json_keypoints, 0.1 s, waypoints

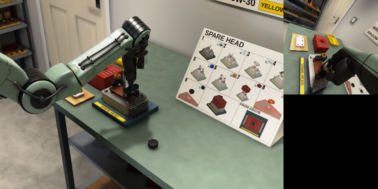R 733 125 152, 0 0 -100, 57 82 0, 16, tips 20 39 148, 31 73 150, 8 74 149, -13 52 67. Base. Camera 111 -810 785, 49 69 -53, 81 -58 0
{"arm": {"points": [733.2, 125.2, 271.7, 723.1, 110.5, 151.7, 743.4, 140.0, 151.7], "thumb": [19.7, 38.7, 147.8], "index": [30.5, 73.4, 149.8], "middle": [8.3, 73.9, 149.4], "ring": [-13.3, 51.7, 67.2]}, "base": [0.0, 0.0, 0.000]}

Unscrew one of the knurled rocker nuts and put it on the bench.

{"arm": {"points": [733.2, 124.3, 308.4, 727.3, 115.6, 188.3, 739.4, 133.2, 188.4], "thumb": [21.9, 60.0, 140.7], "index": [28.3, 60.5, 146.0], "middle": [7.8, 64.2, 144.8]}}
